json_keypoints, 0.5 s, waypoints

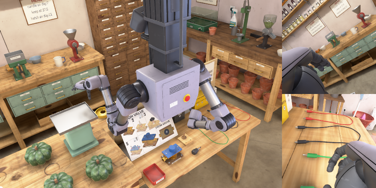R 122 -387 824, 38 -2 -92, -31 -95 -11, 13, tips 16 27 109, 23 66 109, 5 43 74, -11 40 66, -27 38 60. L 517 314 1221, 35 7 -93, -91 -22 -36, 96, tips 15 12 123, 26 -105 124, 5 -106 125, -16 -106 122, -40 -102 103. Base. Camera -861 670 2066, 72 -42 -55, -54 -84 -8
{"right": {"points": [75.7, -384.5, 935.2, 126.8, -371.6, 826.1, 116.7, -402.5, 822.7], "thumb": [15.5, 26.9, 108.7], "index": [22.6, 65.8, 109.4], "middle": [5.0, 43.3, 74.0], "ring": [-11.3, 40.2, 66.1], "little": [-27.0, 37.6, 59.8]}, "left": {"points": [475.5, 305.8, 1332.7, 464.8, 301.6, 1199.9, 570.1, 327.1, 1241.3], "thumb": [15.0, 12.0, 123.1], "index": [25.9, -105.4, 124.4], "middle": [5.0, -106.2, 125.3], "ring": [-16.1, -106.3, 121.7], "little": [-39.7, -102.0, 103.2]}, "base": [0.0, 0.0, 0.000]}

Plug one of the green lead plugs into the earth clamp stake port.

{"right": {"points": [105.8, -378.7, 892.7, 158.5, -368.1, 784.2, 147.0, -398.6, 780.6], "thumb": [15.5, 27.0, 108.7], "index": [22.9, 65.5, 109.9], "middle": [5.0, 43.3, 73.9], "ring": [-11.2, 40.2, 66.0], "little": [-26.7, 37.7, 59.7]}, "left": {"points": [475.9, 305.9, 1332.6, 465.3, 301.8, 1199.8, 570.6, 327.3, 1241.3]}, "base": [0.0, -0.2, 0.000]}
